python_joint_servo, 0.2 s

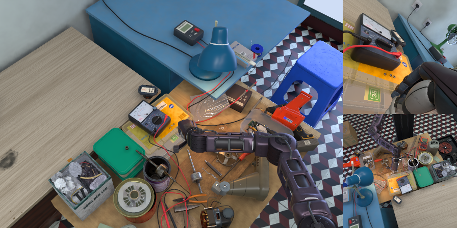R joints 63 50 -76 87 26 -69 81, 607 -311 105, 14 -10 -98, 83 -53 17, 0, tips 11 38 103, 17 45 106, 3 46 104, -10 40 102, -24 42 92. Torso joints 541. Camera 246 240 1244, 33 -44 -84, -76 -65 4
arm.servo_j([1.100, 0.872, -1.327, 1.516, 0.459, -1.209, 1.416])
arm.gripper.move(0.000)
arm.move_thumb(0.011, 0.038, 0.103)
arm.move_index(0.017, 0.045, 0.106)
arm.move_middle(0.003, 0.046, 0.104)
arm.move_ring(-0.010, 0.040, 0.102)
arm.move_little(-0.024, 0.042, 0.092)
torso.move(0.541)

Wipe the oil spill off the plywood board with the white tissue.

arm.servo_j([1.134, 0.895, -1.328, 1.549, 0.491, -1.236, 1.398])
arm.gripper.move(0.001)
arm.move_thumb(0.014, 0.046, 0.098)
arm.move_index(0.017, 0.036, 0.102)
arm.move_middle(0.003, 0.044, 0.103)
arm.move_little(-0.023, 0.042, 0.092)
